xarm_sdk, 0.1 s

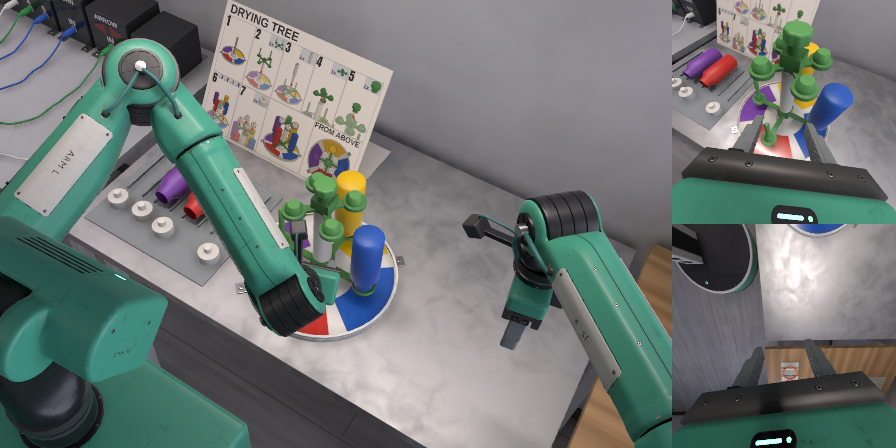R 512 -331 331, -1 -1 -100, 99 17 -1, 60. L 511 7 202, 71 33 -62, 37 -93 -7, 61. Base. Camera -48 -359 1141, 54 31 -78, 54 -84 4
right.set_servo_cartesian([512.2, -331.5, 331.1, -179.5, 0.5, 99.6])
right.set_gripper_position(466)
left.set_servo_cartesian([511.3, 7.1, 202.3, -173.6, -51.4, 16.7])
left.set_gripper_position(471)
base.move(0.0, 0.0, 0.0)

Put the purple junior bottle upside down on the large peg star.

right.set_servo_cartesian([512.3, -331.6, 331.0, -179.5, 0.6, 99.6])
left.set_servo_cartesian([513.6, 63.1, 192.7, -173.3, -44.8, 15.1])
base.move(0.0, 0.1, 0.0)
